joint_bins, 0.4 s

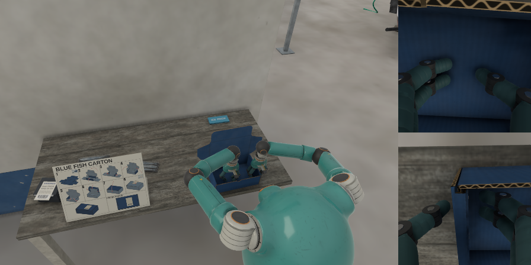R joints 61 44 -54 104 65 -97 -20, 434 -143 37, 0 -2 -100, 10 99 -2, 36, tips 0 -27 145, 12 26 147, -12 26 146. L joints 83 28 -78 80 76 -79 -26, 477 9 18, 2 -1 -100, 11 99 -1, 30, tips 0 22 144, 12 -23 145, -12 -26 146. Torso joints 471. Base. Camera -284 518 1236, 67 -28 -69, -37 -93 2

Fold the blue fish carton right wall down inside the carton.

134 130 133 133 136 120 131 72 128 128 128 128 128 128 128 128 128 128 128 128 128 128 128 128 77 128 128 128 128 128 128 128 128 128 128 128 128 128
